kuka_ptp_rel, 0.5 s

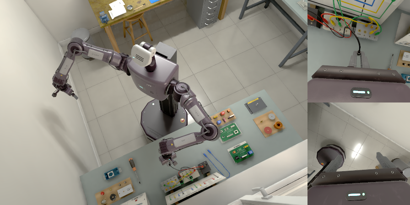R joints -32 129 -19 86 -33 35 111, 403 -591 212, 0 0 -100, 0 -100 0, 110. L joints 105 65 -127 116 -67 -24 -158, 444 352 159, 24 24 -94, 89 -45 12, 11. Torso joints 782. Base. Camera 585 482 1729, -28 -28 -92, -54 84 -9

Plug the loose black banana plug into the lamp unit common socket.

R: PTP_REL {A1 0.36, A2 -0.02, A3 -0.23, A4 0.26, A5 -0.03, A6 -0.13, A7 -0.03}
L: PTP_REL {A1 -9.04, A2 -15.60, A3 -5.07, A4 -15.89, A5 -3.95, A6 -17.76, A7 6.43}
L: GRIP(0.0)
